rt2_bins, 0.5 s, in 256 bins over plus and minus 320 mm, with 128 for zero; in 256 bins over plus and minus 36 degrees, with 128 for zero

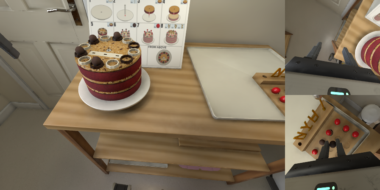R 464 -525 64, 38 -28 -88, -59 -81 0, 22. L 372 421 182, 25 7 -97, 26 -97 0, 68. Base. Camera 118 9 356, 66 8 -74, 11 -99 0

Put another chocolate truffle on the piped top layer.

0 123 182 146 129 129 191 208 128 128 128 128 128 128 96 128 128 128
